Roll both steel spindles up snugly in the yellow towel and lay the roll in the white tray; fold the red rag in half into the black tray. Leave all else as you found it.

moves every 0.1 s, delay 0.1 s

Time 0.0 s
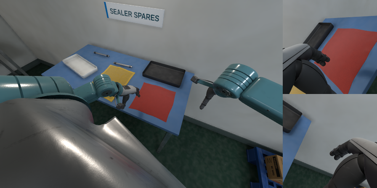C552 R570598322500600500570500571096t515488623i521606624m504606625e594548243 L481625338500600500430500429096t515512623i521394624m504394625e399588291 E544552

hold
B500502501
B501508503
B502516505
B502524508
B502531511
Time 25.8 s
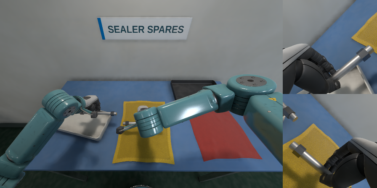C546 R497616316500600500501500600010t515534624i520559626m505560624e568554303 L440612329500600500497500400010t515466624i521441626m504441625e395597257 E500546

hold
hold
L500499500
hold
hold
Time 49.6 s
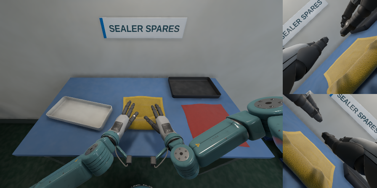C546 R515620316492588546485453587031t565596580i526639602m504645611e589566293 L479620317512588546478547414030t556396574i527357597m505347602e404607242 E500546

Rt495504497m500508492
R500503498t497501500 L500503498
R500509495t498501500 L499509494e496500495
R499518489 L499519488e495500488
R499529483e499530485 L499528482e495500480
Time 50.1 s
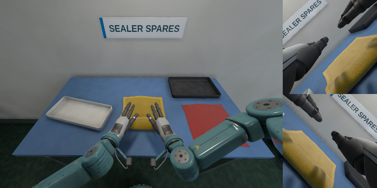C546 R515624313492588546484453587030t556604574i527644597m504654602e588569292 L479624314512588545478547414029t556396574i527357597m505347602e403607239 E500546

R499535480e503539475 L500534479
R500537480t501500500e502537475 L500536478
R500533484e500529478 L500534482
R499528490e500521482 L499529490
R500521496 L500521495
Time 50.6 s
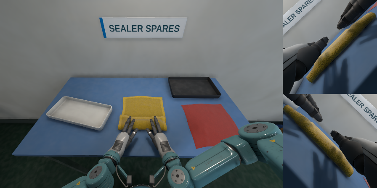C546 R515640305492588546485453587030t557603574i527644597m504654602e588584282 L479640305512588546478547414029t556396574i527357597m505347602e402607229 E500546

R500514498t498501500 L500514498
R500508499 L500508500
hold
Rt500499500m500499501 L500502500
Rt501499500m500498502 Lm500502503
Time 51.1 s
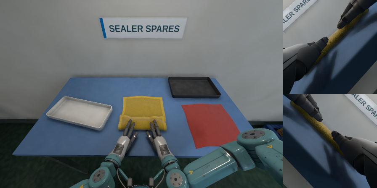C546 R515645304492588547485453587030t555604574i527644597m504655601e588588279 L479645305512588546478548415030t556396574i527356597m505345600e403608227 E500546

Rt500499500i500499500m500498502
Rt500501500m500498502 Li500501500
Rm500498502 Lm499503504
R500502501 L500502500
R500503501m500498502 L500503501m500504504
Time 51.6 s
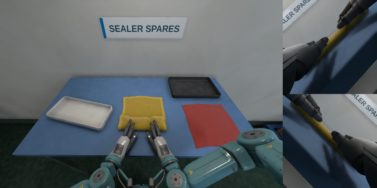C546 R515645304492588547484453587029t556604574i527643596m505654601e588587279 L479645305512588546478548415030t556396574i527357596m504345600e403608227 E500546

R500503504 L500503505
R501503509m500497503 L499503510m500505505
R501503516i500500501m500497504 L500503516
R501503521 L500503521i500500501m500505506
R502503523 L500503524m500506507
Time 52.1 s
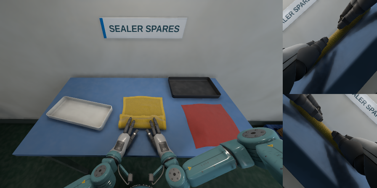C546 R515646310492588547484452586030t555604574i527644596m505655600e588586280 L479646311512588547478548415031t556396574i527356596m504345600e404608231 E500546

R502502523m499495506 L501503524m500506507
R502503523i500498502 L501503523m500506507
R502503524i500497503 L501503524i500502502
R502503524498501500500i500497503 L501503524
R501503524 L501502525
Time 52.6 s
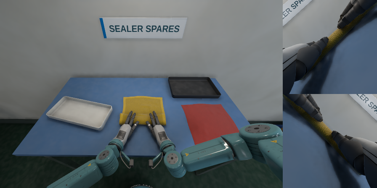C546 R515647321492588547484452586028t556604573i527643597m504653603e588584282 L479646322512588547478548415028t556396574i527357597m504349605e407609238 E500546

R502504525t499499502 L500503525m500501501
R502505525 L500504525m501500500
R502505524t499499503m500499501 L500504525t499501502i500499499m500499499
R502505524t499498504i499500500m500499500 L500504525
R503505524i500501499 L500504525t499501503m500499499
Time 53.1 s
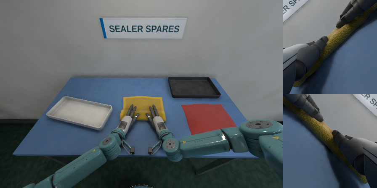C546 R515646333491587548485452586026t556605572i527642598m504651604e588582285 L480646334513587547478548415028t556395572i527357597m504349605e410609246 E500546

R503505525t499498505m500501499 L500505525m500498498
R503506525t499498505m500502498 L500506526t498501504
R503507525m500502498 L499507526
R504508524t498498504 L499507526t498502504
R505507524t500497504m500501499 L499506525t497501503m500500499
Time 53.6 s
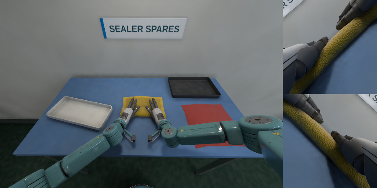C546 R515645345491588547485452587029t556604575i527643597m504653602e586579287 L481645347513588546479548415029t555396574i527356597m504347603e413608255 E500546

R504506523t499499503 L499505525t500502503
R503505523 L500505525
R503506524500500499500t499500501 L500505525t502501501
R503506525 L499505525
R503505525 L499505526t500500499
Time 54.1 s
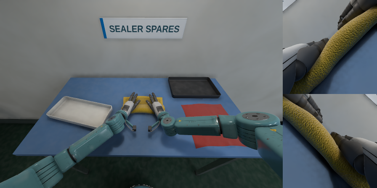C546 R516644357491588547485453587030t556603577i527643597m504653602e584578290 L481644359513588546478548415031t556398577i527356597m504347602e418605264 E500546

R503506525t499501499 L498506527t499499499
R503506521 L498507523
R504506516 L499507516t500499499
R503507510t499501499 L499506509
Rt499501499
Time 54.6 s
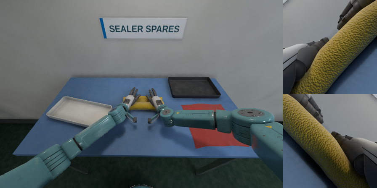C546 R517644367491589546485454587030t555603576i527643597m504653602e580577292 L481643368512589545478546414030t556396575i527356597m504347602e422602272 E500546

Rt499501499 Lt501500499
hold
L499507501
Lt500500499
hold
R502506500 L499505500t499500500
R502502500t500500499 L500501500t500500501
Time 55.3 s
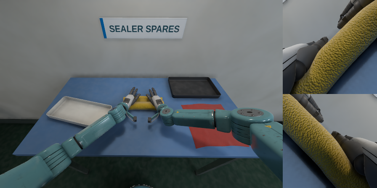C546 R517644367492589545485454587029t555604574i527643597m504653602e580576292 L481643369512589544478546414029t555396573i527356597m504347602e422601273 E500546

R502495500 L500494500
R502486500t501500500 L500486499
R501481494e510489502 L499480493
R500481484 L499481483t501500500
R499487472 L499487471
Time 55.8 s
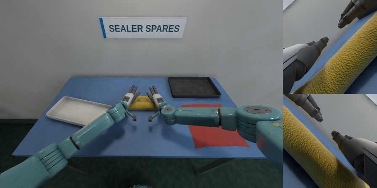C546 R517637364492588546485453587029t556604574i527643597m504653602e583573292 L481637366512588545478547414030t556396574i527356597m504347602e419601272 E500546

R499493461 L498493461e483508477
R500497455 L498497455e483509472
R500499454 L499498454501499501500t498499500e486509471
R499499461 L499499461e489507474
R499500472500500499500 L499500472
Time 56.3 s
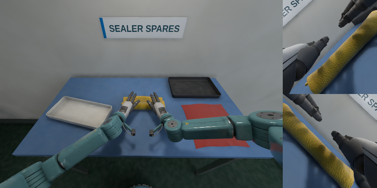C546 R517634342491588547485453587029t556604574i527643597m504653602e591575287 L480633343511588547479548415030t556396574i527356597m504347602e410606257 E500546

R500500484 L499500483t500501500
R500501493500500500500 Lt501501500
Lt500501500
hold
hold
R499505501 L501505499t499499500
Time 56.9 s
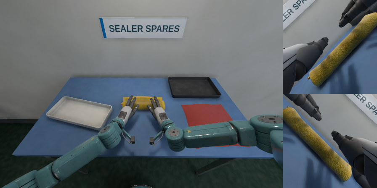C546 R517634337492588547485452587029t556604574i527643597m504653602e592576285 L480633339510588546479548415030t555397574i527356597m504347602e409606254 E500546

R498510501e495502502 L501511498499501499500
R498515500 L500516498
R498516500499500500500 L500518499t501500500
R499517500 L501517499t501500500
R500514500 L500515500
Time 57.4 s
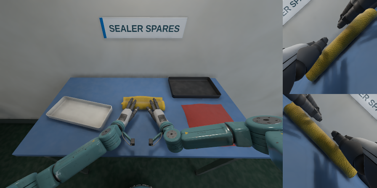C546 R516639337492588546485453587029t556604574i527643597m504653602e590578285 L480639338512588546478547414029t555396574i527356597m504347602e410607252 E500546

R500510500 L500511500
R500507500 L500507500t501500500
L500504500i500501501
Lt499500500m500500501
hold
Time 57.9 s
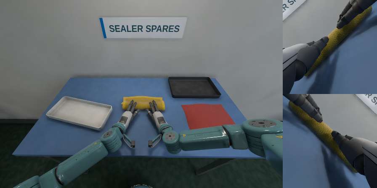C546 R516644338492588547485453587030t556604574i527644596m504654601e589581285 L480644338512588546479548415031t557396574i527356595m504346601e411608250 E500546

Li500502502m500501502
Rm500499501
R500502500i500499502 L500502500i500502503m500502503
R500503500m501499502 L500503500
R500503503 L500504502m500503503
R501503508 L500504507
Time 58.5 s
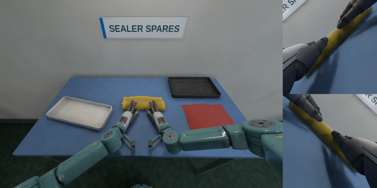C546 R516644338492588547485453587030t556604574i527645595m504654601e589581285 L480644338512588546479548415031t555396574i527356596m504345600e411608250 E500546

R501503514i500498502m500497503 L500503514
R501503520 L500503521i500503503m500503503
R501503524i499498502 L500504525
R501503526i499497503 L501504526
R502503526m499498503 L501504526
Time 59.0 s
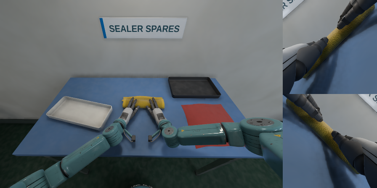C546 R516645347492588547485452586030t556604574i527645595m505654601e586580287 L480644348512587547479549415030t555396574i527356596m504347602e415607257 E500546

R502503525 L500503526
R502503525i500497503 L500502526
R502503526 L500503527t500500501
R502503526t499499502 L500503527m500499499
R502503526i500501500 L500503527m500498498
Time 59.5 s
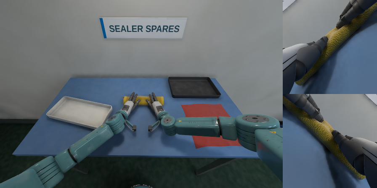C546 R516645359491588547485452586027t556605573i527641599m504652604e582579289 L481645361513588546478548415027t557396573i527358599m504349604e420605266 E500546

R502504526t499499503i500502498m500500499 L500504527t498501503i500499498
R502504527m500501498 L500505528t497500503i500498498
R503505528t498499504 L500505528t496500503
R503505528 L499505528t496500503
R503506528t496499504m500501499 L499506528
